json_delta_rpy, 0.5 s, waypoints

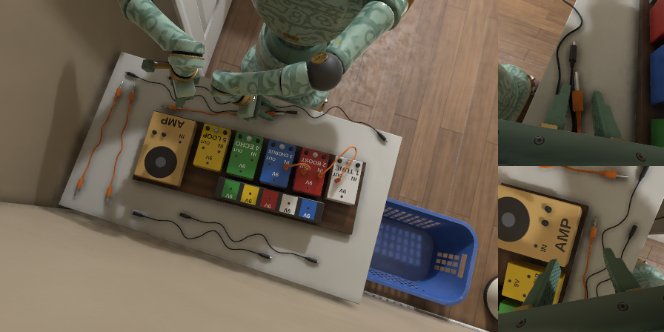R 558 -219 979, 19 -24 -95, -81 -58 -1, 58. L 460 37 825, -11 69 -72, 98 18 1, 29. Base. Camera 834 109 1944, -16 -6 -98, -37 93 0

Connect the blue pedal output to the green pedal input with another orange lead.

{"left": {"position": {"x": -0.1, "y": -1.0, "z": -15.1}, "rotation": {"roll": 0.0, "pitch": 0.0, "yaw": -0.2}}, "base": {"forward": 0.0, "left": 0.1, "turn_left": 0.0}}
